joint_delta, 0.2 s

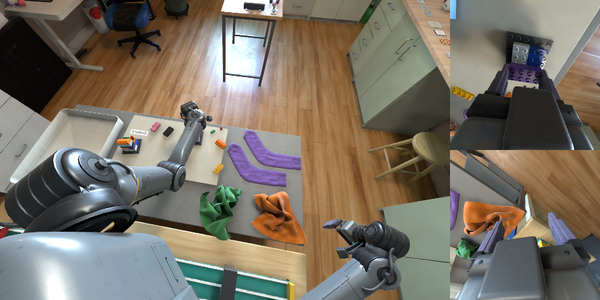R joints 20 -7 8 87 -31 -108 25, 530 -210 194, 0 0 -100, 0 -100 0, 94. L joints 15 8 39 70 47 -85 52, 374 568 64, -1 0 -100, 67 75 0, 62. Torso joints 558. Base. Head 53 64. Camera 197 50 910, 26 35 -90, 80 -60 0

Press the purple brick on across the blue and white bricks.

L500500500500500500499487 B500500500
